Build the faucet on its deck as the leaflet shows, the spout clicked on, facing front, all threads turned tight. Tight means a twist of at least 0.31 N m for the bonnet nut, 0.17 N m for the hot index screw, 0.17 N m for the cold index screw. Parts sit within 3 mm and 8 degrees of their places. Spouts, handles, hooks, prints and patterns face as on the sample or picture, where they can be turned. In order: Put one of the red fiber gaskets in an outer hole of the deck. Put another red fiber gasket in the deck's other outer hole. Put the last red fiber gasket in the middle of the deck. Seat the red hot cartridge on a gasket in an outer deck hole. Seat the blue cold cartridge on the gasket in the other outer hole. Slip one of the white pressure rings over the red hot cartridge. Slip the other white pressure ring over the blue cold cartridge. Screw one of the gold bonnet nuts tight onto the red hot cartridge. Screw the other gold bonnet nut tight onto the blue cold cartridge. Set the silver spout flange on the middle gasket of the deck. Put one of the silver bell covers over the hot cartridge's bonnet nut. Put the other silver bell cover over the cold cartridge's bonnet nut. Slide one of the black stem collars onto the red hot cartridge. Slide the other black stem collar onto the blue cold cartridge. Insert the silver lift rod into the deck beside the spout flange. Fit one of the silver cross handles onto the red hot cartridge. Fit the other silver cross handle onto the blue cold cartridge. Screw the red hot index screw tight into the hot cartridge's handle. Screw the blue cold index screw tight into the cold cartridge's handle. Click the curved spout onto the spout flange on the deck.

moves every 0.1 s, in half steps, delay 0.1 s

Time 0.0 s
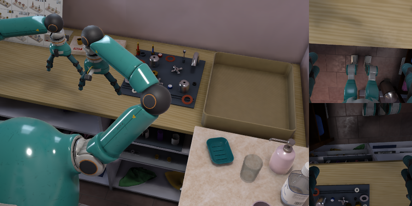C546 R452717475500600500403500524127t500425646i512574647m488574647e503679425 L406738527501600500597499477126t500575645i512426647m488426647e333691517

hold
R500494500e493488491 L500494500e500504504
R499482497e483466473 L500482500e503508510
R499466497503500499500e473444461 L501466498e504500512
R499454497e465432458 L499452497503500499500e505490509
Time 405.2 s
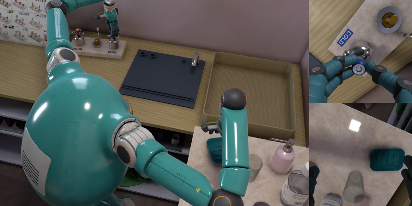C546 R559730418499600500482500598127t500425646i512574647m488574647e549701350 L446761630500600500469500595013t500515645i512488646m488483647e395696576

L502498501501618498500
L503498499500620500500m500524489
L503500499502620501500
L503500499500618500500
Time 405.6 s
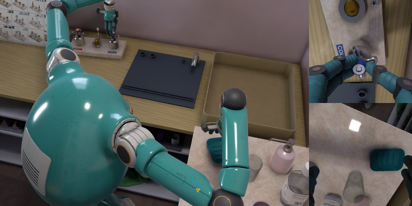C546 R559730418499600500482500598127t500425646i512574647m488574647e549701350 L446761631500600500554500584012t500515645i512488646m488483647e396698576

L503498499500618500500e501496498
L502498496500618500500
L502498496500618500500
L501500498500618500500
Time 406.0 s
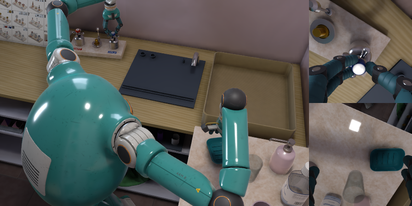C546 R559730418499600500482500598127t500425646i512574647m488574647e549701350 L447761631500600500599500512012t500515645i512488646m488484647e396698577

L499500497501618498500
L499498497501618498500
L499498497502618501500
L497500497502620501500
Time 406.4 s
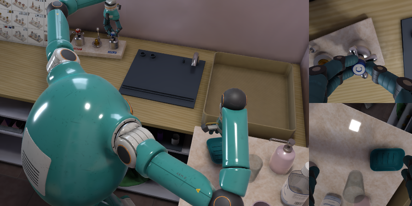C546 R559730418499600500482500598127t500425646i512574647m488574647e549701350 L447761630500600500572500431012t500515645i512488646m488484647e396698577

L497498497500620500500
L496498498500618500500e500494500
L496500498500614500500
L496498500501602498500
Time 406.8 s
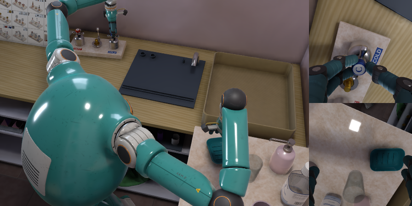C546 R559730418499600500482500598127t500425646i512574647m488574647e549701350 L447761629500600500493500400012t500515645i512488646m488484647e396698576

L497498501501586498500
L497500501502550501500
L499498502502518501500
hold
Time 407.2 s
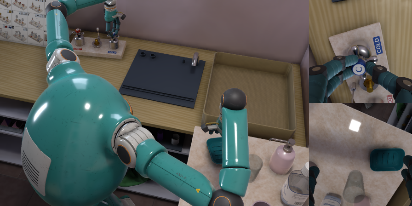C546 R559730418499600500482500598127t500425646i512574647m488574647e549701350 L447761629500600500453500412012t500515645i512488646m488484647e395698576

hold
L499498502500496500500t500479490i500513494m500519492
Lt500493497i500504498m500507498
L499496502500496500500t500501500i500499500m500499500
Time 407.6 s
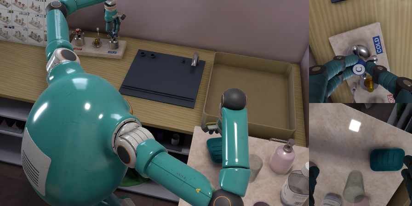C546 R559730418499600500482500598127t500425646i512574647m488574647e549701350 L447761629500600500454500411013t500516645i512488646m488483647e395698576

L499494502500490500500t500502500i500498500m500498500
L499494502500468500500t500503500i500497500m500497500
L499496502500440500500t500503500i500497500m500496500
L501498503500414500500t500504499i500493500
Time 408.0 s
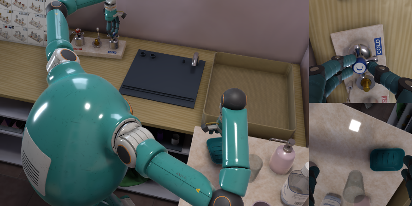C546 R559730418499600500482500598127t500425646i512574647m488574647e549701350 L447760630500600500477500403020t500520646i512484646m488480647e395698576

L502500501500398500500i500492500m500498499
L502500501500390500500t500502500i500495500
L501500503500388500500
L501500503498390499500e503492499
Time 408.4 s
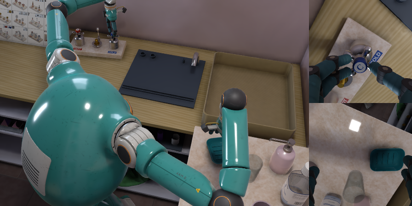C546 R559730418499600500482500598127t500425646i512574647m488574647e549701350 L447760630500600500553500415028t500523645i512478646m488478646e396698577

L499500502498390499500
L498500504499388502500
L499502502499388502500
L499500502500390500500
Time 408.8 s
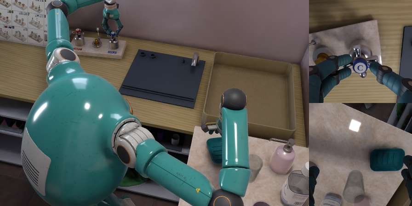C546 R559731418499600500482500598127t500425646i512574647m488574647e549701350 L447760631500600500598500482028t500523646i512478646m488478646e396697577

L497500501500390500500
L497500501500388500500
L498500499499388502500
L498500499499390502500
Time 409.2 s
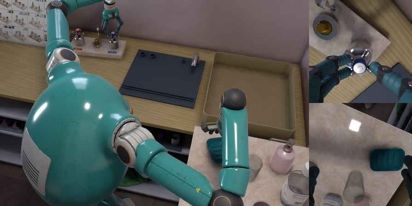C546 R559730418499600500482500598127t500425646i512574647m488574647e549701350 L446760631500600500580500561028t500523646i512478646m488478646e396697576

L498500499500390500500
L496500498500388500500
L496500498498388499500e498490499
L498500499498388499500
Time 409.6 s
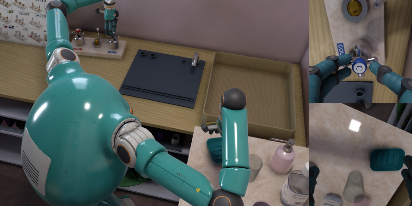C546 R559730418499600500482500598127t500425646i512574647m488574647e549701350 L446760630500600500509500600028t500523646i512478646m488478646e395696576

L501498498500390500500
L501498498499390502500
L499500497499390502500
L501504498500402500500
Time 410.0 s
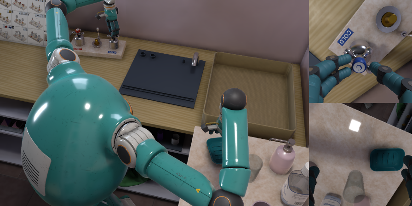C546 R559730418499600500482500598127t500425646i512574647m488574647e549701350 L446760630500600500433500574028t500523646i512478646m488478646e395696576

L500504500500420500500
L500502500498454499500
hold
L501502498500498500500
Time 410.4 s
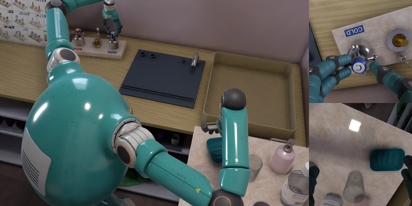C546 R559730418499600500482500598127t500425646i512574647m488574647e549701350 L446761630501600500410501544028t500523646i512478646m488478646e395696576

hold
L500500500
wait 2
Lt500496500i500503500m500504500
Lt500495500i500504500
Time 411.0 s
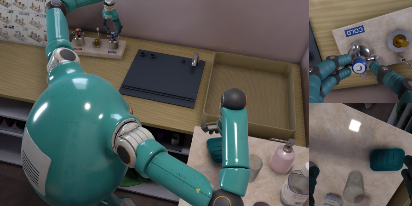C546 R559730418499600500482500598127t500425646i512574647m488574647e549701350 L446761630500600500410500544027t500522646i512478646m488479646e395696576

Lt500495500m500504500
Lt500495500i500504500m500504500
Lt500499500i500504500m500504500
Li500504500m500499500
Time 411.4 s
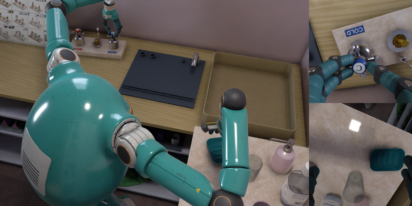C546 R559730418499600500482500598127t500425646i512574647m488574647e549701350 L446761630500600500410500544018t500518646i512483646m488482647e395696576

Li500504501m500499500
Li500504500
Lt500489496i500506498m500508498
Lt500483493i500510495m500513496
L500500500500506500500t500483493i500510495
L500500500500532500500t500482492i500512495m500514495
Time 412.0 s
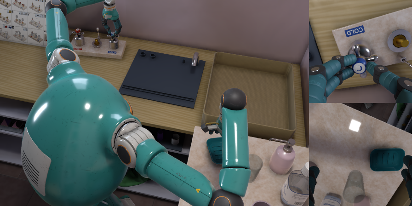C546 R559730418499600500482500598127t500425646i512574647m488574647e549701350 L446761630500600500411500545014t500516645i512486646m488483646e395696576

L500500500500564500500t500481492i500512495
L499500502500588500500m500515495
L501500503500602500500m500515494
L501498503501610498500t500482492
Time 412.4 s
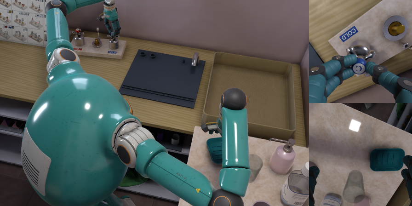C546 R559730418499600500482500598127t500425646i512574647m488574647e549701350 L446761630500600500444500583014t500515645i512486646m488483646e395697576

L502498501501612498500e502498501
L502500501502612501500
L502500501502610501500i500512495
L500498500500610500500
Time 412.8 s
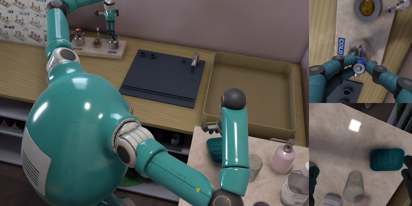C546 R559730418499600500482500598127t500425646i512574647m488574647e549701350 L446761631500600500523500597014t500516645i512486646m488483646e396697576

L500498500500612500500
L500500500501612498500t500481491i500513494m500516494
L500500500501612498500t500478489i500515493m500518493
L500498500502612501500t500476487i500517492m500520492e502498501
